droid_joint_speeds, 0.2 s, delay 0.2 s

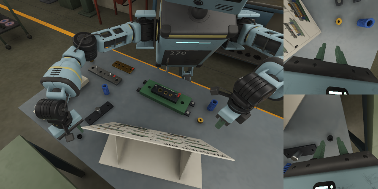R joints 132 54 -115 55 -75 83 -52, 592 -539 44, 0 0 -100, 78 -63 0, 38. L joints 133 18 -94 80 -78 92 -81, 560 71 132, 1 0 -100, -61 79 -1, 31. Torso joints 376. Base. Camera 827 -223 650, -61 -4 -79, -5 100 -2

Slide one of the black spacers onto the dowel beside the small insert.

[-0.10, 0.01, 0.01, 0.03, -0.01, -0.10, 0.02, 0.65, 0.00, 0.00, 0.00, 0.00, 0.00, 0.00, 0.00, 0.72, 0.000, 0.000, 0.000, 0.00]
